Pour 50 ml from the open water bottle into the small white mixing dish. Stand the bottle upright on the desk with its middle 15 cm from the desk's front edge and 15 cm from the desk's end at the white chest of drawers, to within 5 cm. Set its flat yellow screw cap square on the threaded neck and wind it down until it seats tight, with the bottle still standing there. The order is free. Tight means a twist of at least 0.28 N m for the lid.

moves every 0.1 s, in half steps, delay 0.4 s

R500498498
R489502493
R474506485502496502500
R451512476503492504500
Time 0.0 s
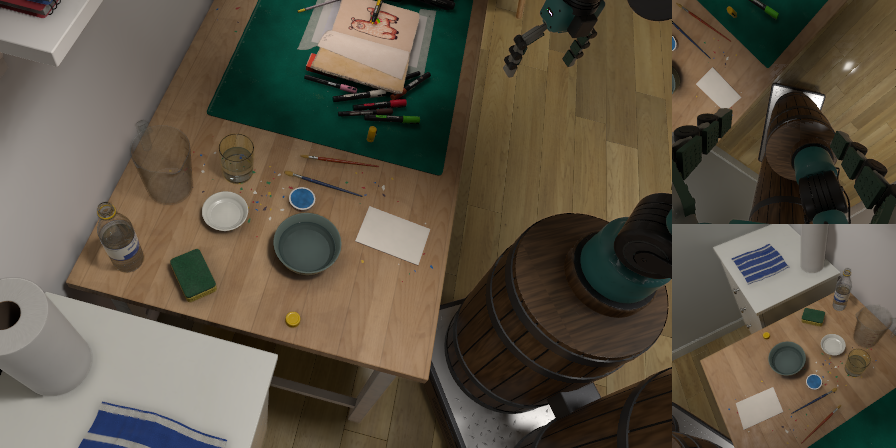C560 R615686443500600500595500531116

R430518465505490507500
R415522457507488511500
R407524452506486513500
R403524452508482513500
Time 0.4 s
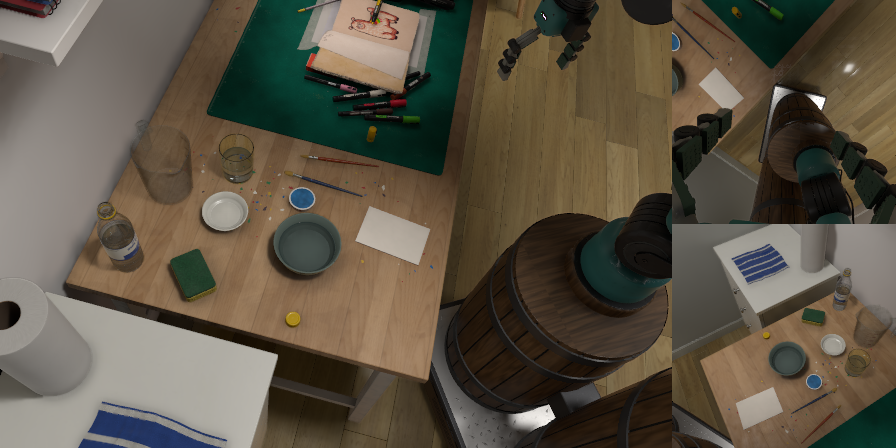C560 R611687441499600501594501533116

R401524452508480515500
R401524452508480517500
R403526452510478517500
R403526452512476518500
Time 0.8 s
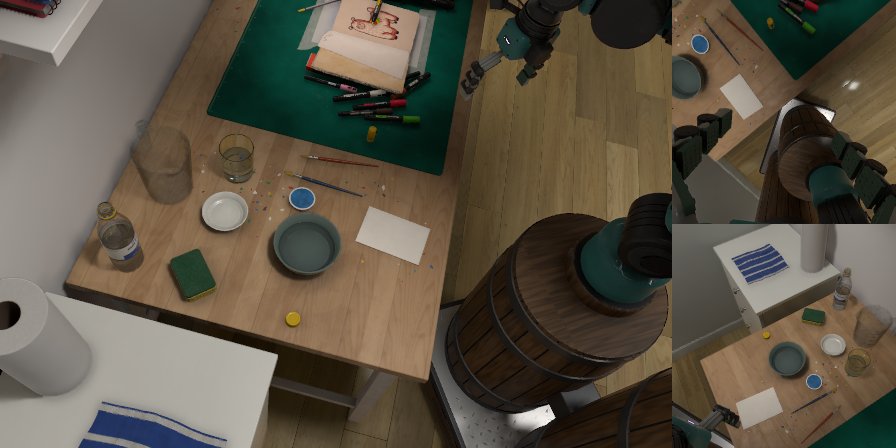C560 R592693433492600506591505542116

R403524452512476518500
R403524452512476520500
R403524452512476520500
R403524452512474520500
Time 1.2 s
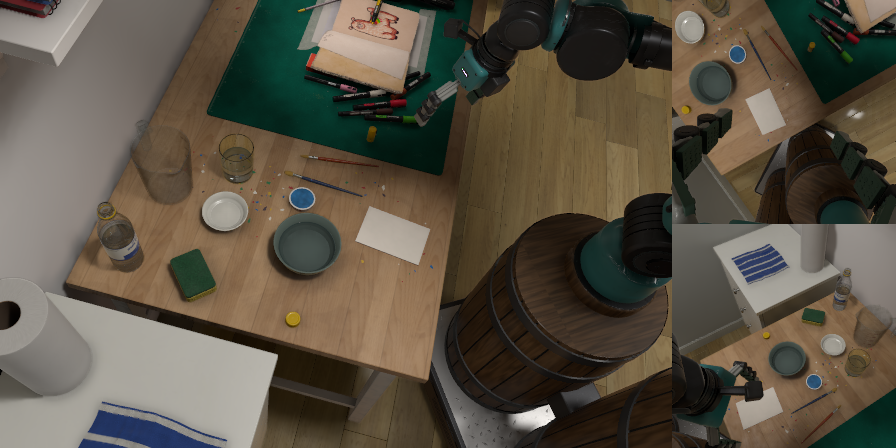C560 R570699423480597512582510557116

R401524452512474520500
R401522452512474520500
R403522452512474520500
R403524454512474520500
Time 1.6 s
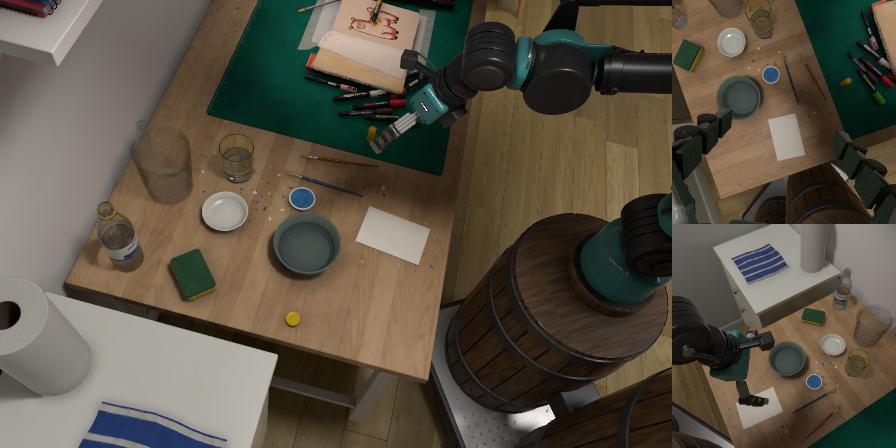C560 R548705413466593517569513571116

R403526456512474520500
R402526458512474520500
R402528458512474520500
R402530462512476518500
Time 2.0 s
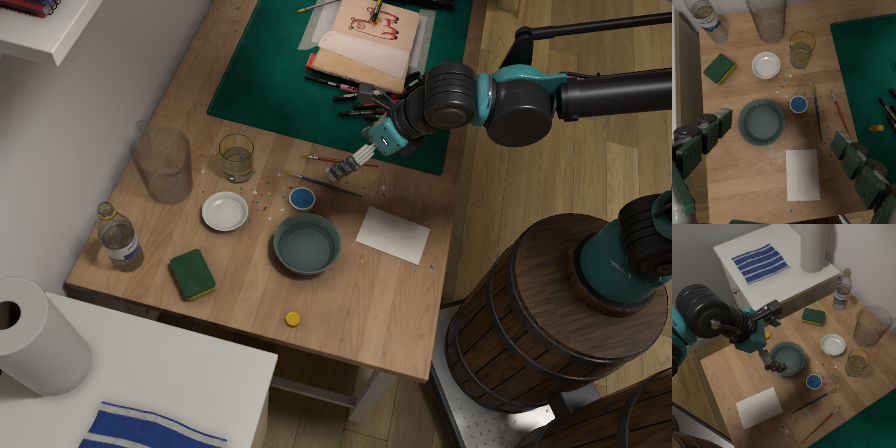C560 R526710402451585517552513584116

R401532466510478515500
R401534468510478515500
R403534470510480515500
R402536474510482515500
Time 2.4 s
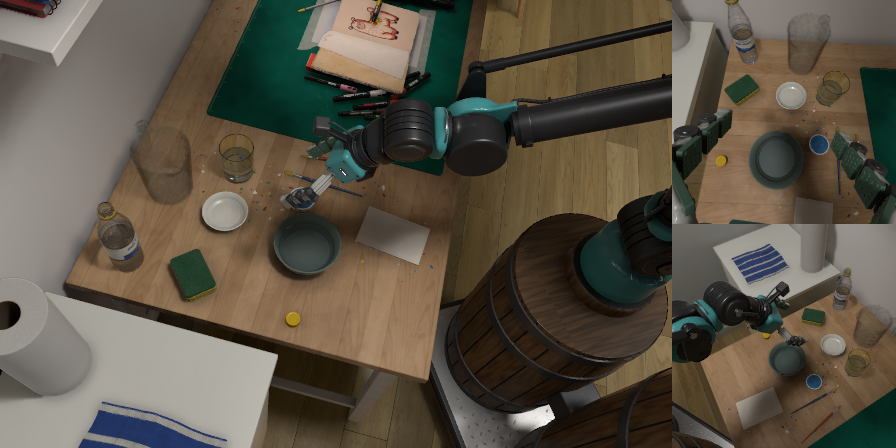C560 R504717393437577514533510594116

R402540478508482513500
R401542482506484513500
R403544486507486511500
R406544491505490507500
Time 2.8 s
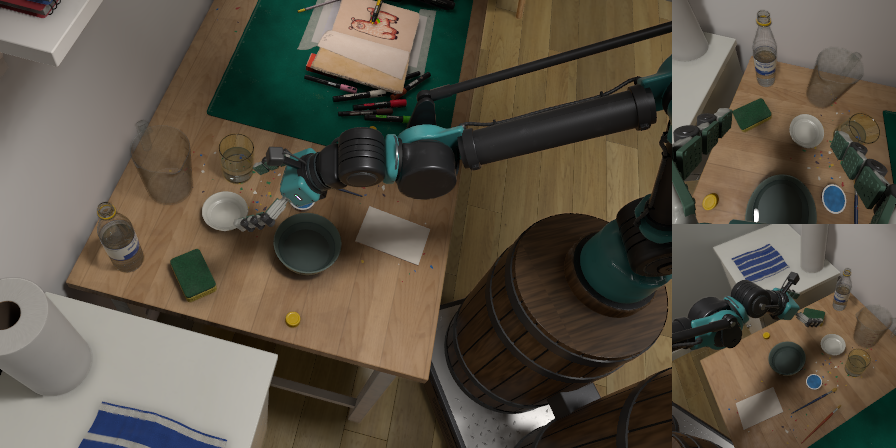C560 R482725387428569510518505598116

R414544495501496504500
R432536500
R451524502
R473512503
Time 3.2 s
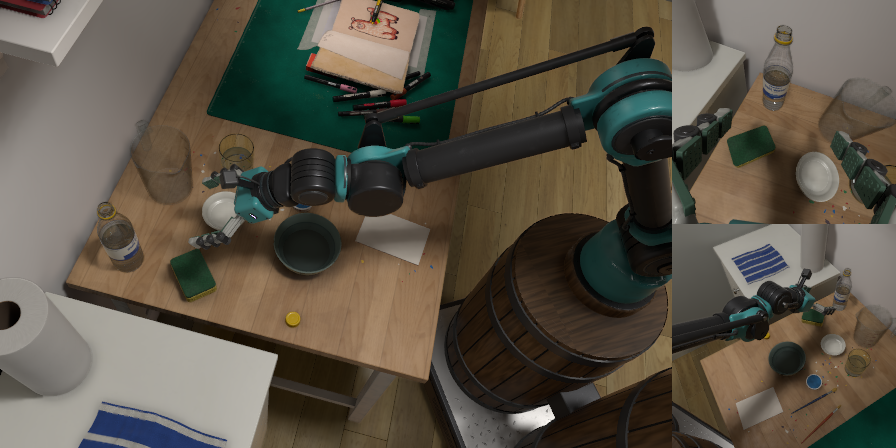C560 R460736383422563505506500600116

R490502501
hold
R502496500
hold
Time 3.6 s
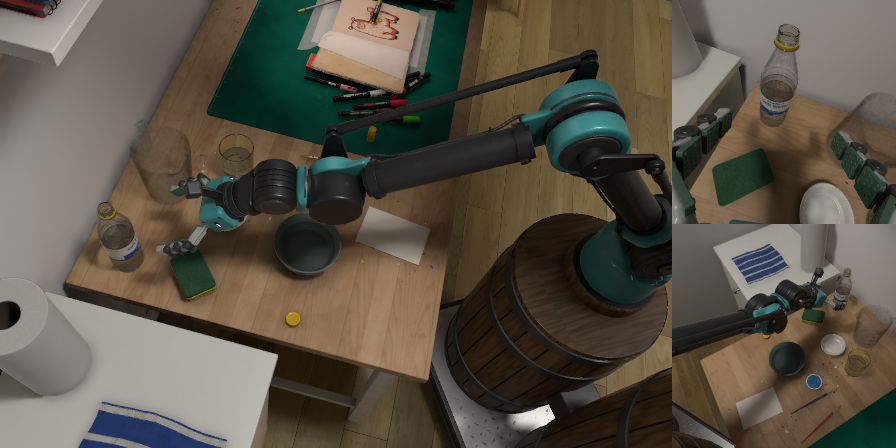C560 R446743383421562504506500600116

hold
hold
R504494500
R504492500
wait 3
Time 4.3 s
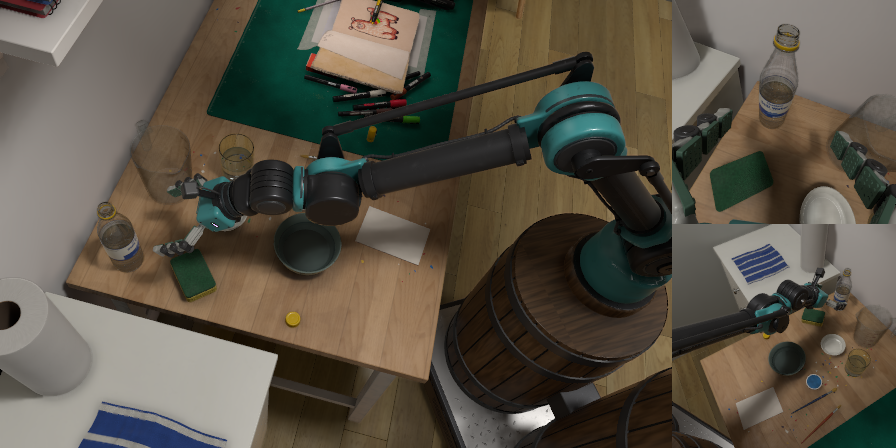C560 R445744383421561504506500600116

R490508497500500500472
R477520493
R461532489
R447540485
R437542486
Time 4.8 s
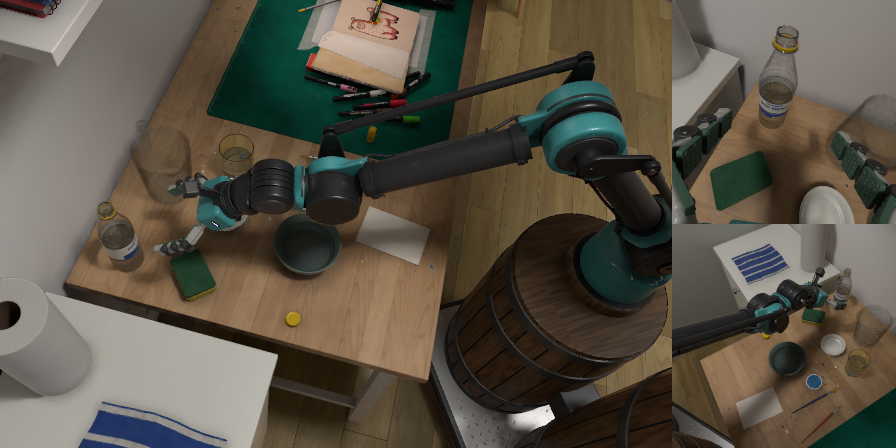C560 R445743383421561504506500600116

R433538490
R442526495
R454514496
R466506498
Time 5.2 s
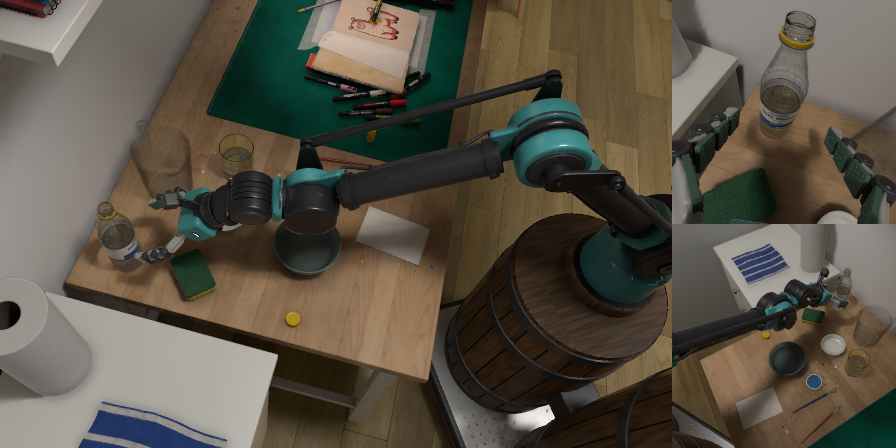C560 R435752381421562504506500600097

R474504499
R488500501
R498496502
R502494500
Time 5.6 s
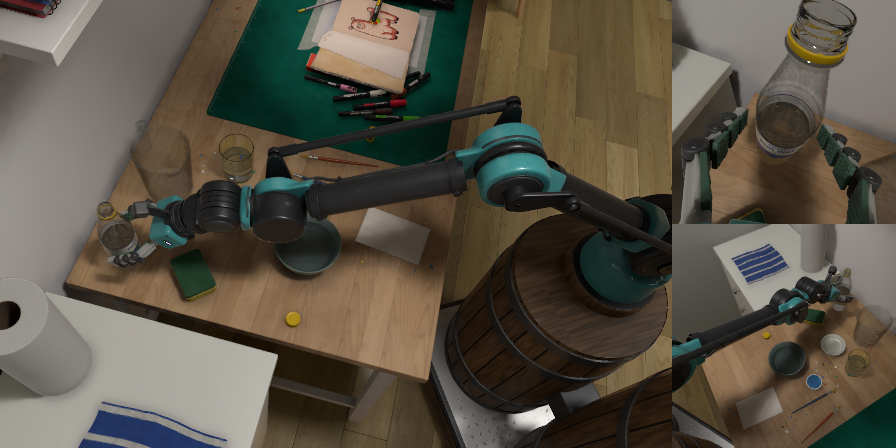C560 R423758380422562504506500600088

R502496498500500500467
R502496498
hold
hold
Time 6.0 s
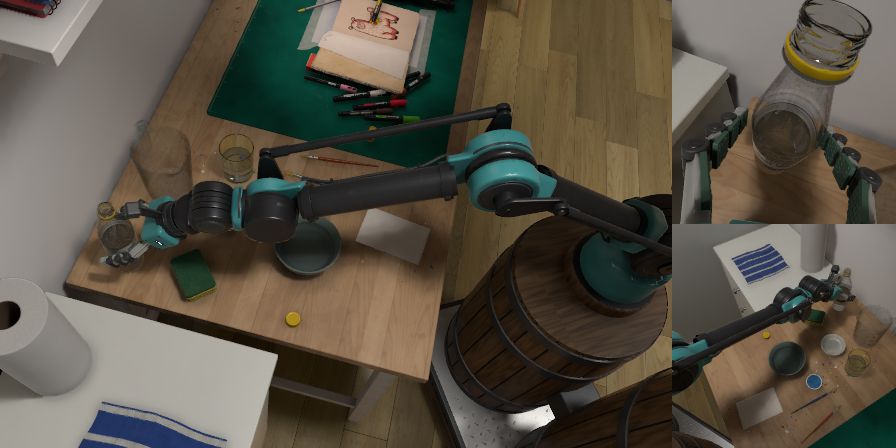C560 R420758381421562504506500600088

hold
hold
hold
hold
hold
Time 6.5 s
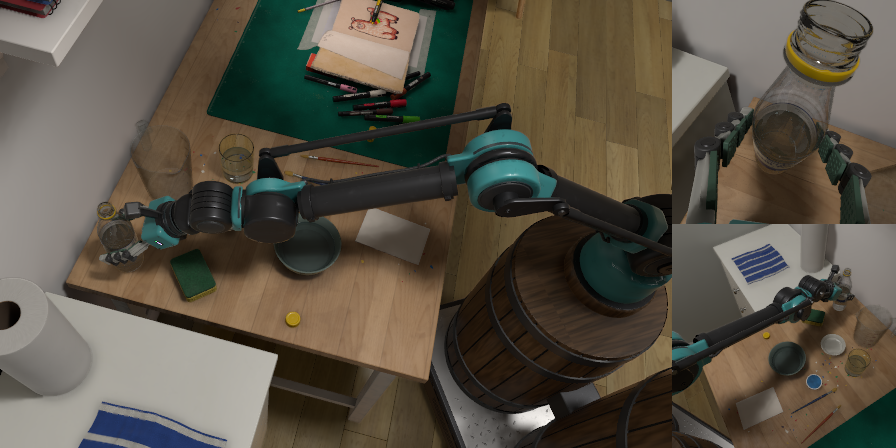C560 R420758380421562504506500600070

R502496500500500500495
hold
hold
hold
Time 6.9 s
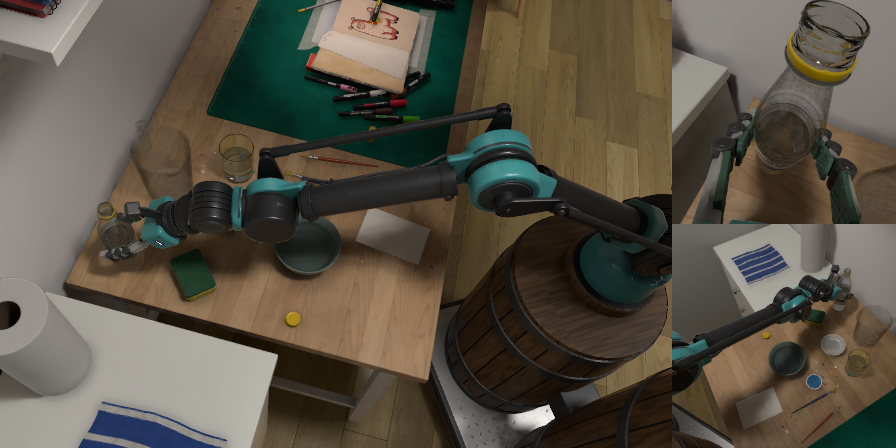C560 R420758380421562504506500600059

hold
R504480500
R508464499
R520448498492500499500
R532442500484502496500
R544444501477502493500
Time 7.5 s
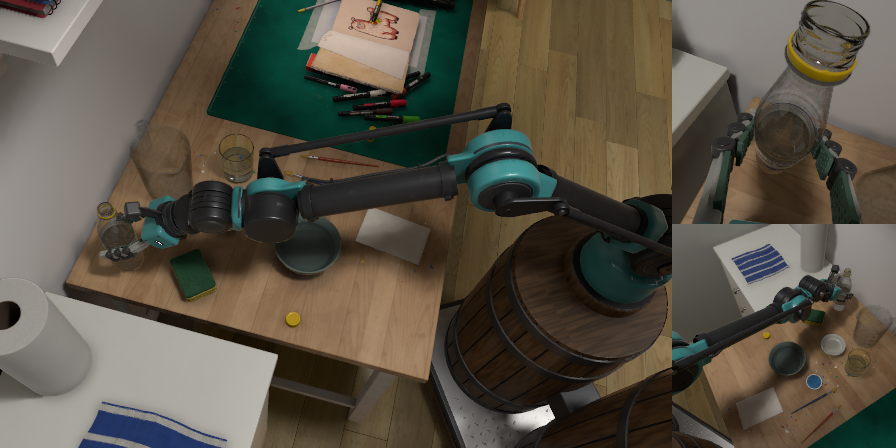C560 R420758380422562504506500600059

R551452498471502490500
R554462501467502490500
R554470501467502490500
R556478501467502490500
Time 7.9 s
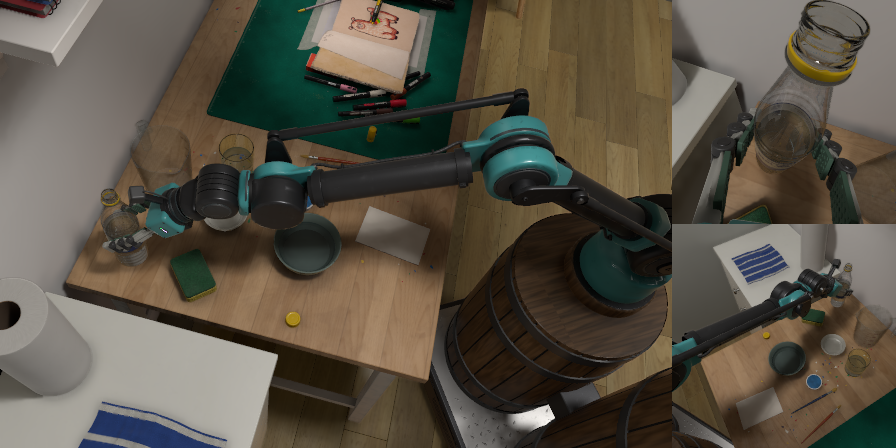C560 R425748380423564500507508599059

R558484501467502490500
R558488501467500490500
R557494499467500490500
R556498501465502490500
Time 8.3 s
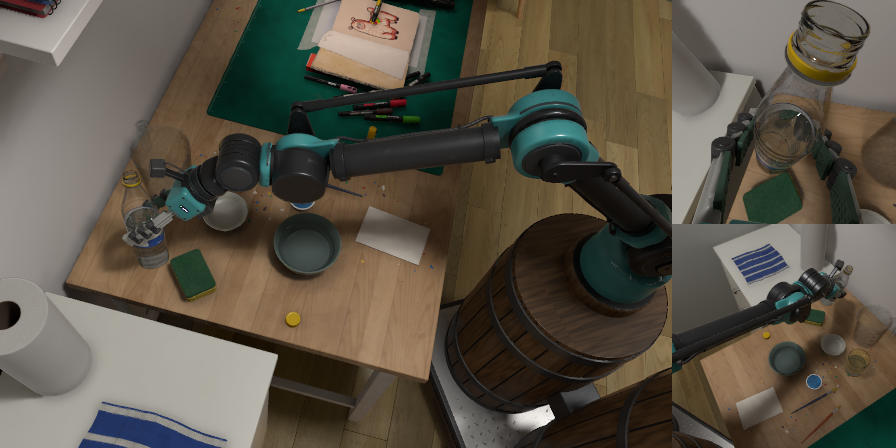C560 R436741380427567485510532594059

R557504499465502490500
R554508501467502490500
R555510499467502490500
R554516501467500490500
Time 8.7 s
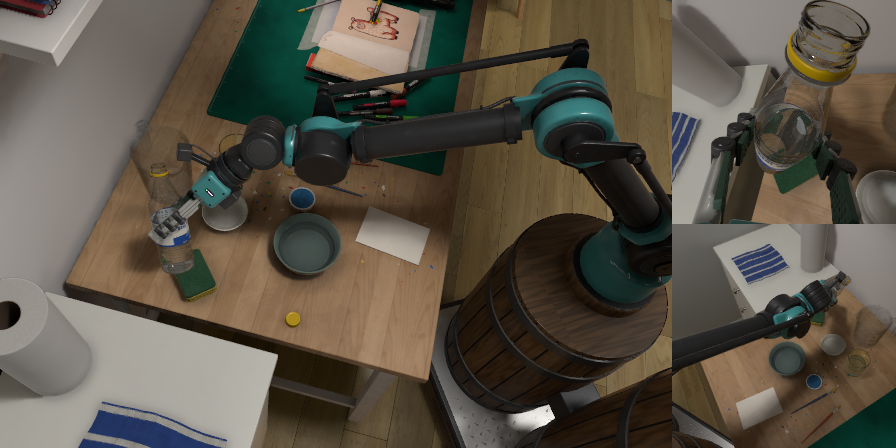C560 R448740380431566469513554583059

R552520500465500490500
R548526500465500490500
R546532500467500492500
R542540499467500492500
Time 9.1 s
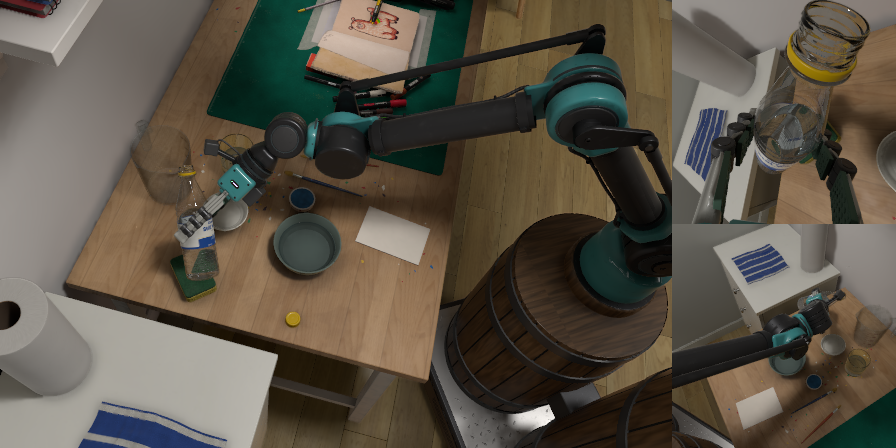C560 R460742379435560454519572567059

R538546499467500490500
R528548499471500490500
R520548500477500493500
R512542499483498494500
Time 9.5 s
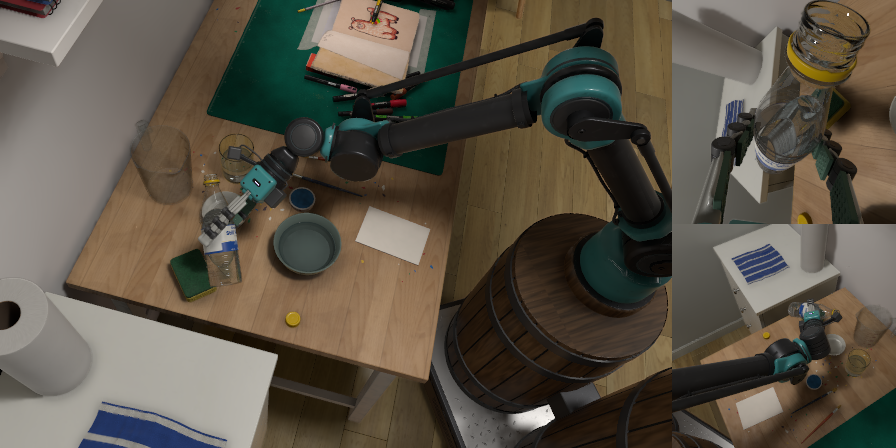C560 R470749379437550440524585546059

R506532499486498496500
R504516499
hold
hold
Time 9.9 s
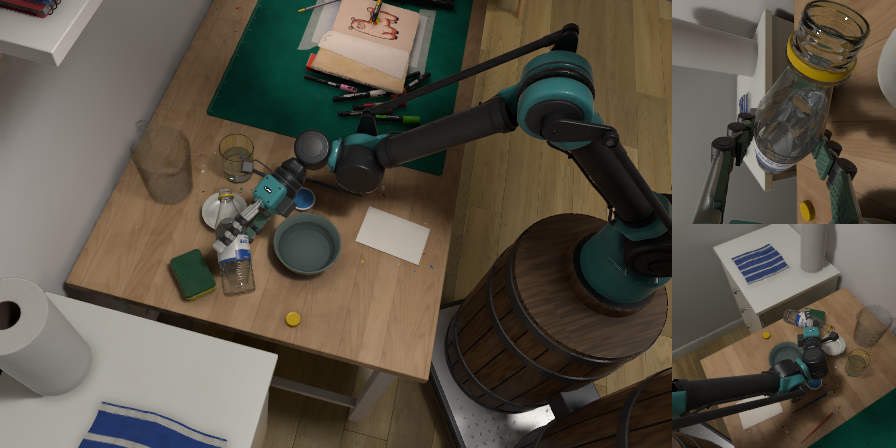C560 R476760379440540431528592528059

hold
hold
hold
hold
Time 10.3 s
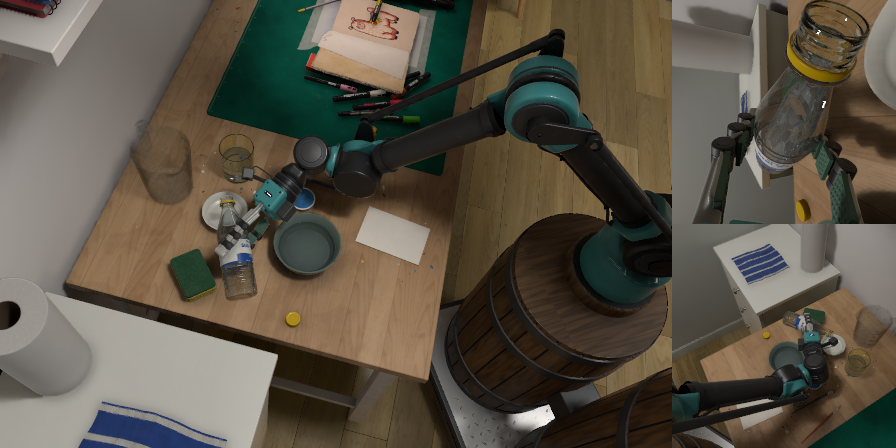C560 R476764379441537429529593524059

hold
hold
hold
hold
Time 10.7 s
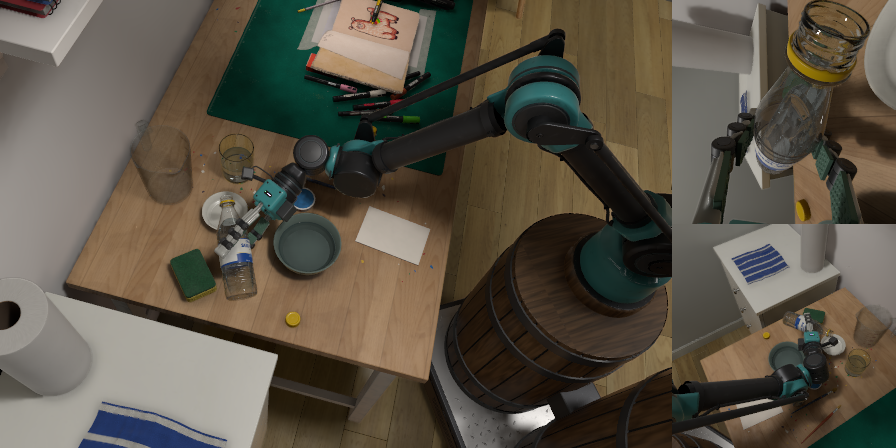C560 R476764379441538429529592525059

hold
hold
hold
hold
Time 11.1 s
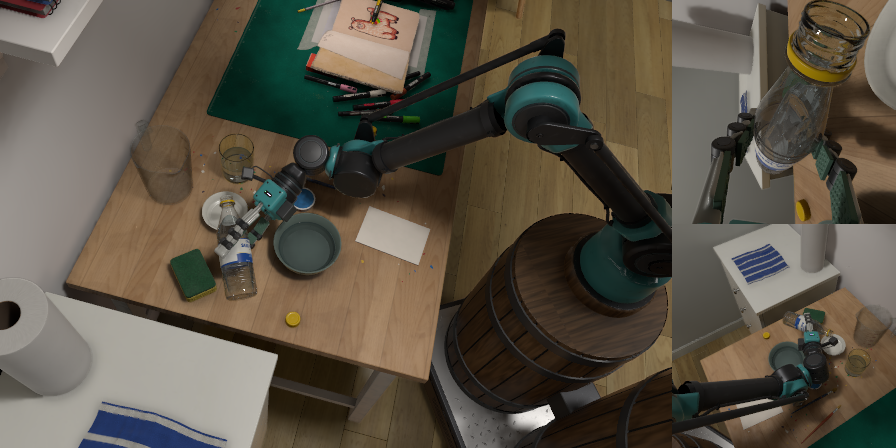C560 R476764379441538429529592525059

hold
hold
hold
hold
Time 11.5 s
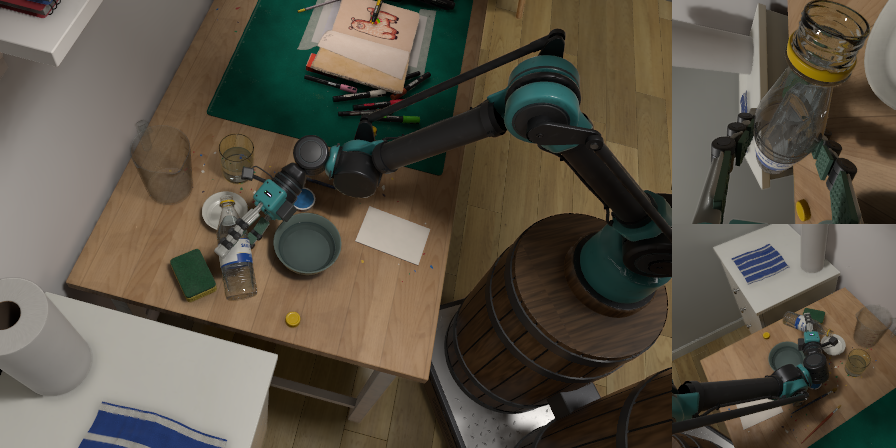C560 R476764379441538429529592525059

hold
R502496500498500500500
R502494498494500497500
R502494498490500497500
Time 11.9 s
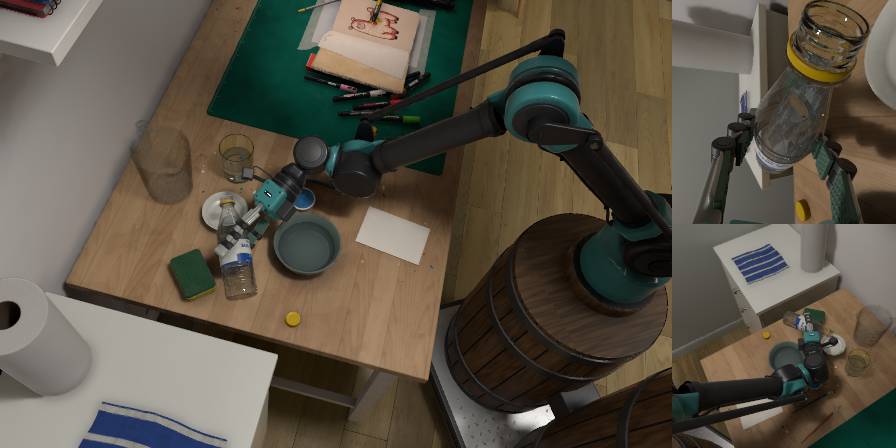C560 R476764379441538429529592525059

R502492498488500499500
R502490498490500499500
R502490498494500497500
R504492500496500500500
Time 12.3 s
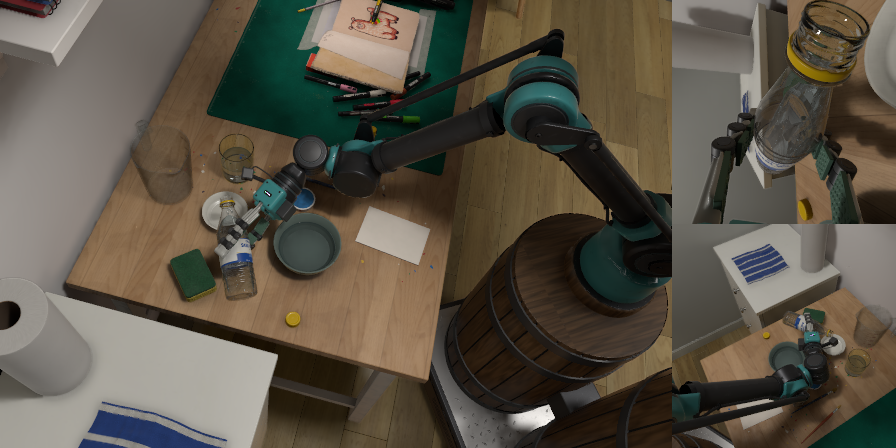C560 R476764378441536428530593522059

R504494500496500500500
R502494500496500500500
hold
R502494498498500500500
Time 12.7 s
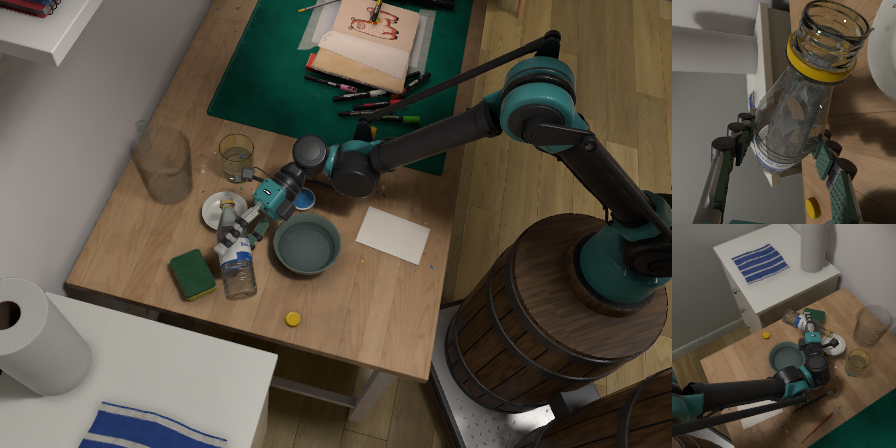C560 R476763378441533426532593516059

R502494498
R502494500498500500500
R502492500
R502494500498500500500
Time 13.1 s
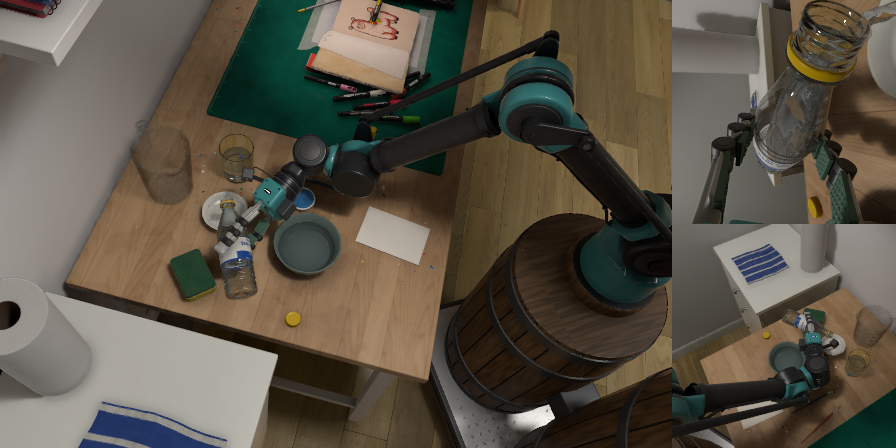C560 R476763378441531425532594514059

R502494498
R502494500498500500500
hold
R502496500498500500500
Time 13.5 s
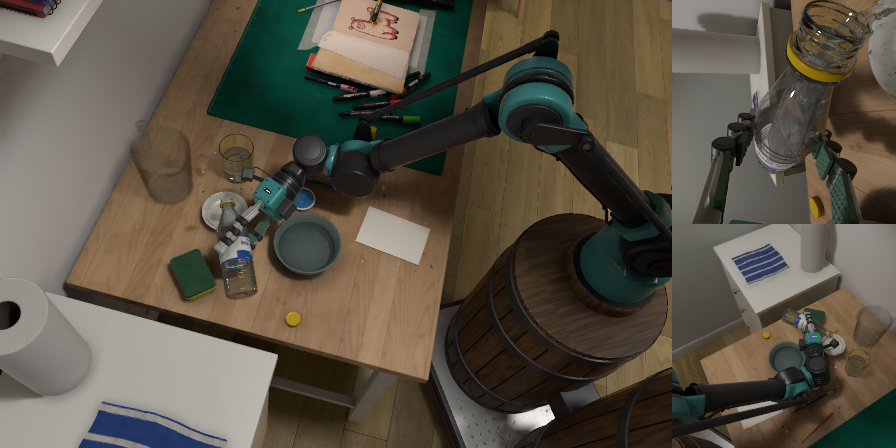C560 R476762378442531425532594513059

hold
R502494498
hold
R502494500498500500500
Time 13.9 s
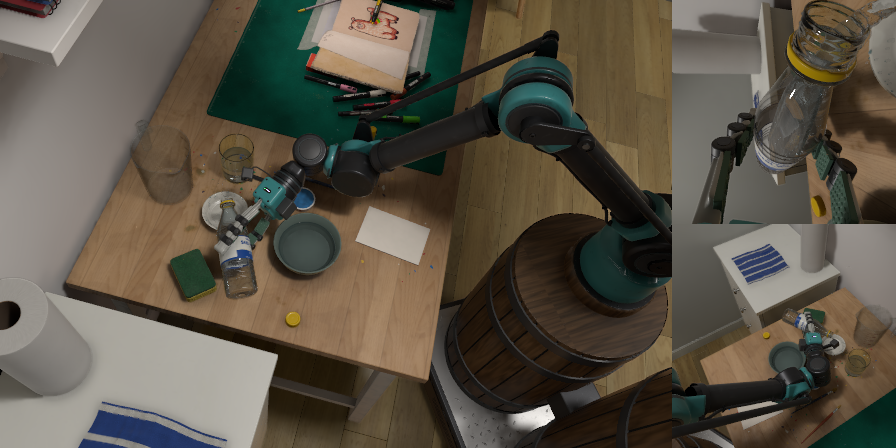C560 R476762378442530425532594512059

hold
hold
hold
hold
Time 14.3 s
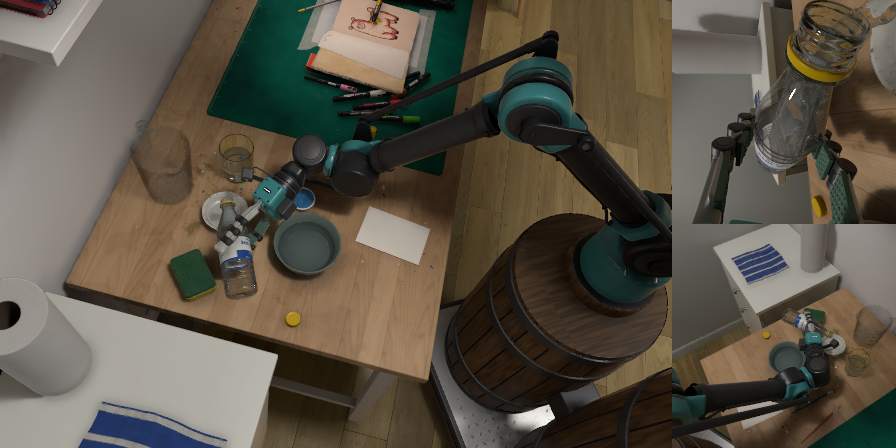C560 R476762378442530424532594512059

hold
hold
hold
hold
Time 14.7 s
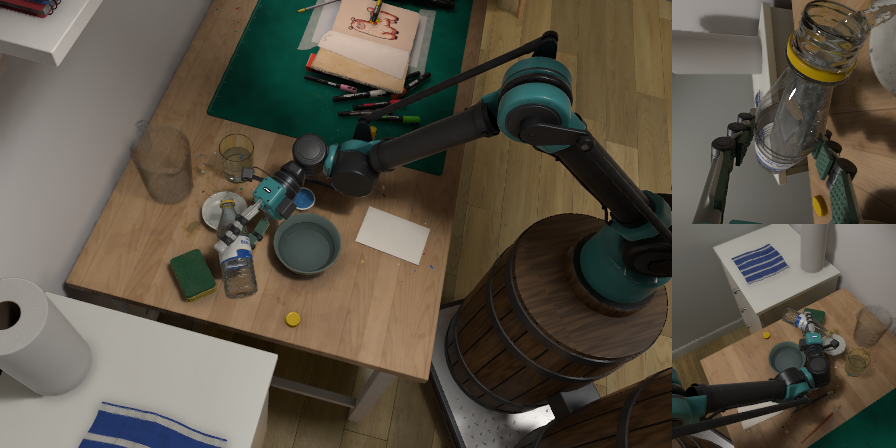C560 R476762378442529424532594511059

hold
hold
hold
hold
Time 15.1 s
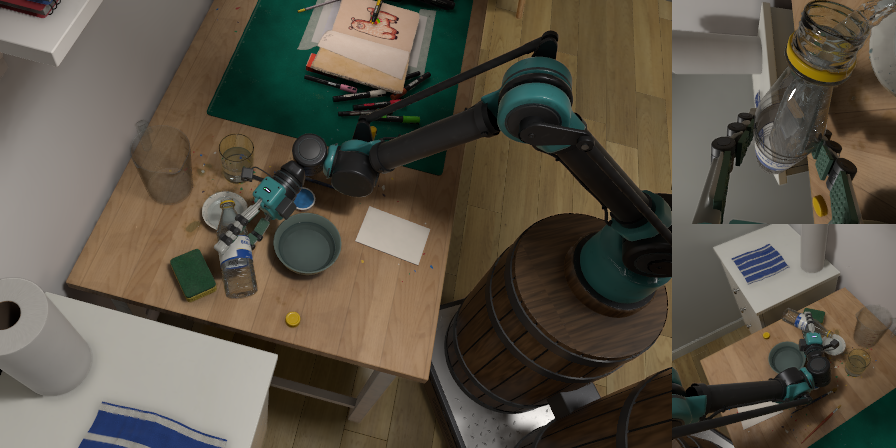C560 R476762378442529424532594511059

hold
hold
R502498498504500500500
R502502500510500503500
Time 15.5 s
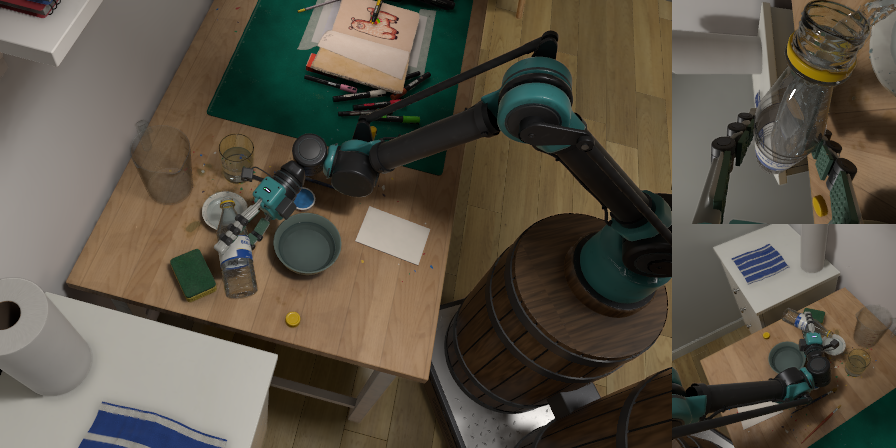C560 R476762378442529424532594511059

R502504500512500503500
R502506502514500504500
R502504502514500504500
R502500500510500503500
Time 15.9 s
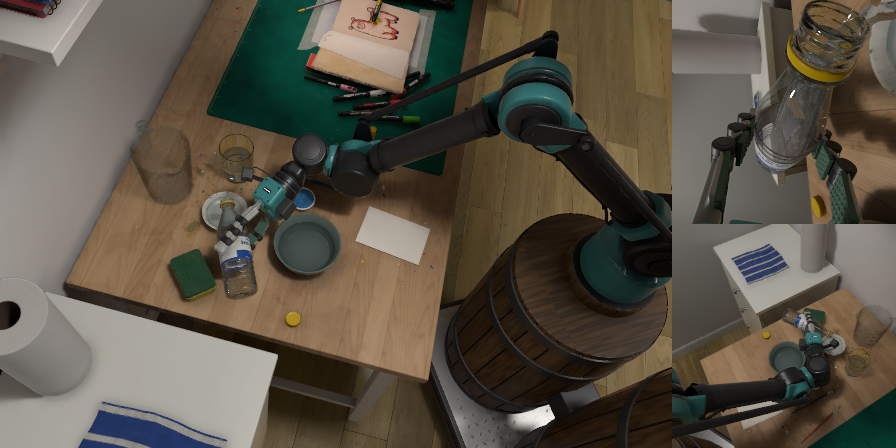C560 R476762378442531425532594513059

R502498500506500501500
hold
hold
R502494498
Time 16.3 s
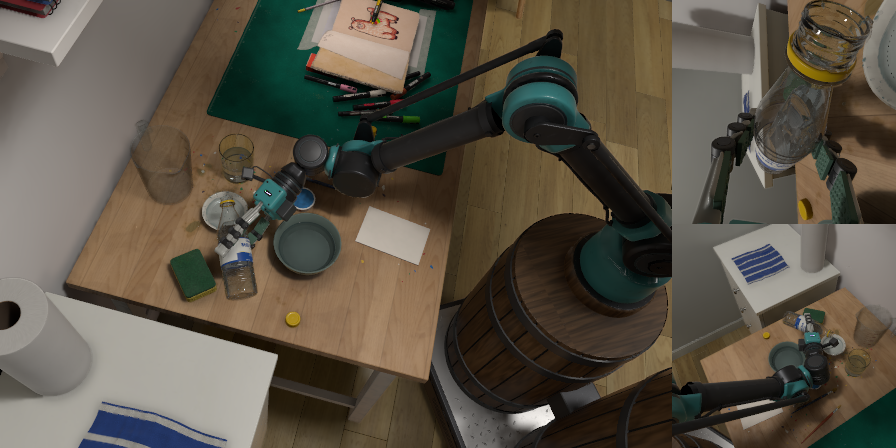C560 R476764379441536428530593523059

hold
hold
hold
hold
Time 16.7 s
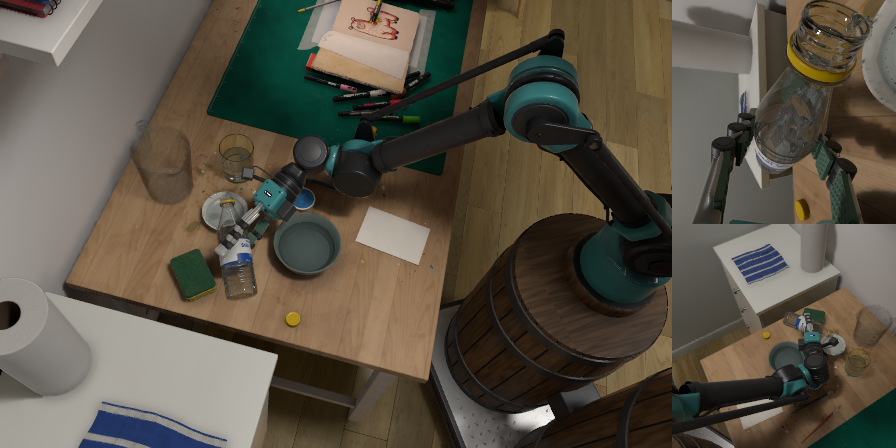C560 R476764379441538429530592524059

hold
hold
hold
hold
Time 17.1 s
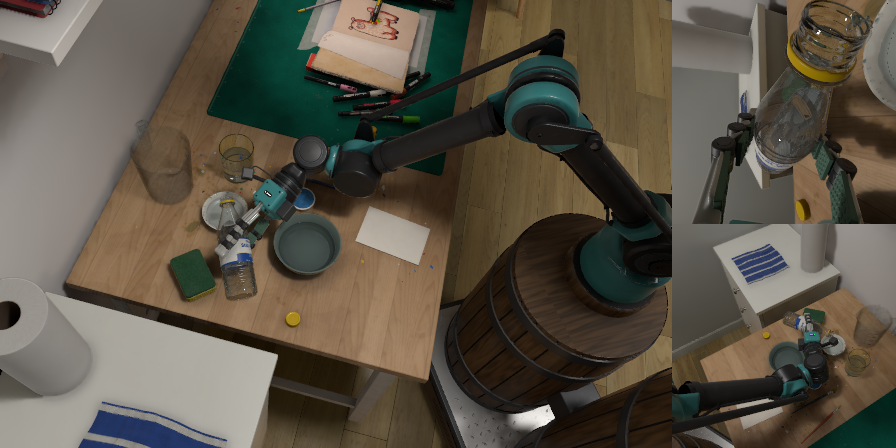C560 R476764379441538429530592524059

hold
hold
hold
hold
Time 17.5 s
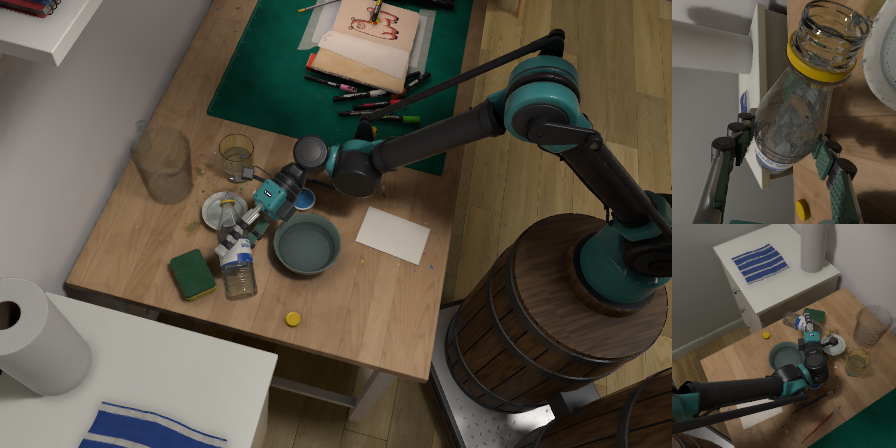C560 R476764379441538429530592524059

hold
hold
hold
hold
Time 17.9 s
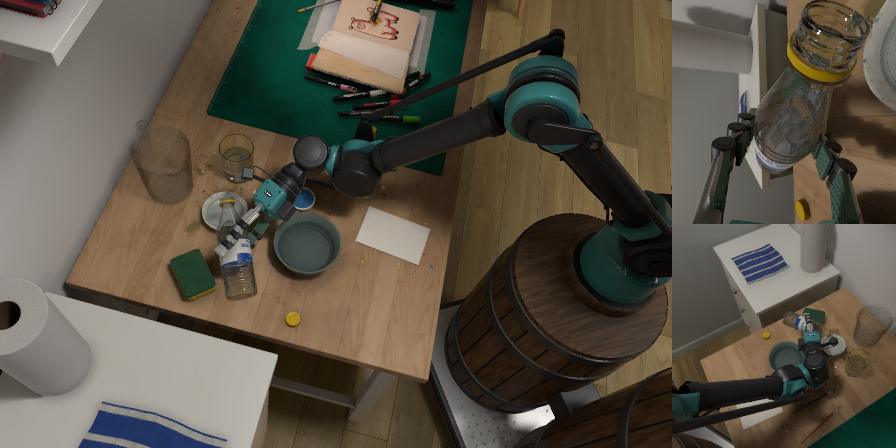C560 R476764379441538429530592524059

hold
hold
hold
hold
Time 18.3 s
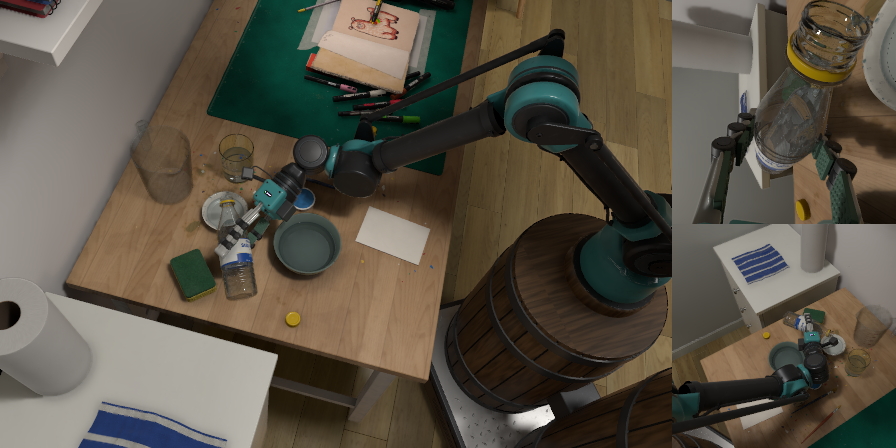C560 R476764379441538429530592524059

hold
hold
hold
hold
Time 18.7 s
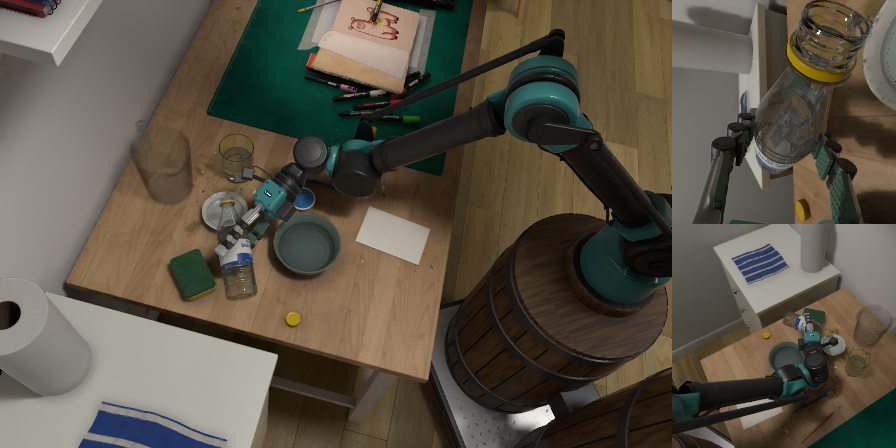C560 R476764379441538429530592524059

hold
hold
hold
hold
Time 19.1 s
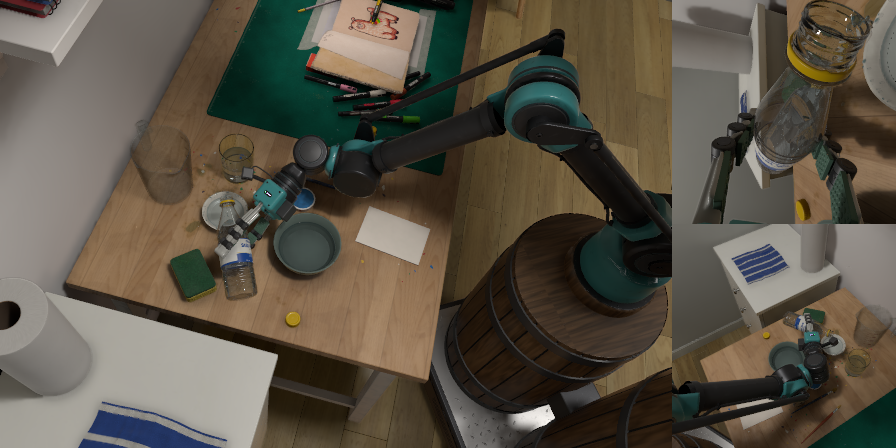C560 R476764379441538429530592524059

hold
hold
hold
hold
